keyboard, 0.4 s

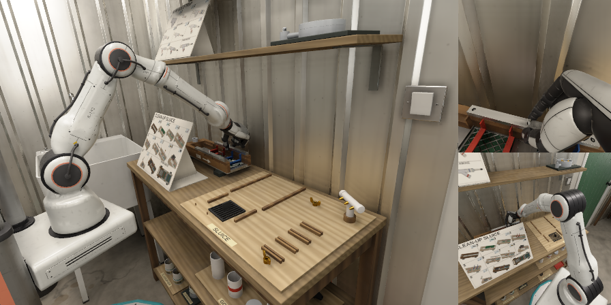R -18 395 1229, -23 87 44, 85 -4 52, 5, tips 23 46 177, 23 81 178, 10 64 89, -15 61 79, -31 59 72. Base. Camera 483, -2 33 94, 100 7 0

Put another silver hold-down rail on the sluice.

> z5 thumb 0 -12 2 index -1 12 2
